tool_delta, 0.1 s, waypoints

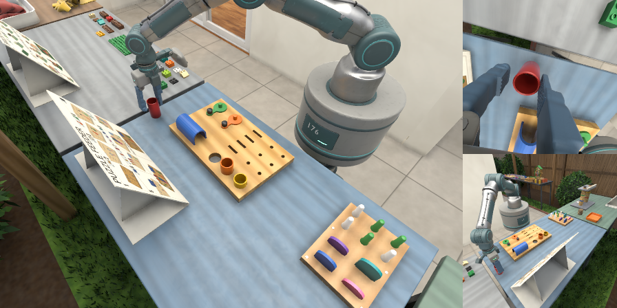R -278 668 798, 2 100 0, 77 -1 64, 53. Base. Camera 729, 1 78 63, 100 -1 0

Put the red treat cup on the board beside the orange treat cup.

R500500500500500499483 B500501500
